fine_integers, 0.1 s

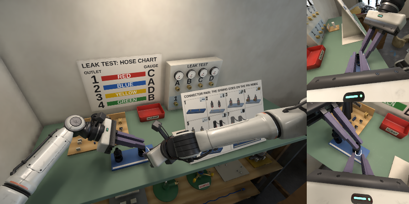R 520 -89 47, 55 29 -79, 46 -89 -1, 24. L 549 -61 82, -6 -86 -51, -100 7 0, 12. Base. Camera 156 -20 557, 80 -19 -56, -23 -97 0
51975,-8855,4737,-27479,-6592,-9511,2441,54860,-6052,8250,15276,-16424,8653,1215,0,0,0

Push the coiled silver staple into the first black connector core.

51254,-8622,4659,-27940,-5521,-9744,1844,54857,-6049,8249,15270,-16414,8628,848,0,5,2
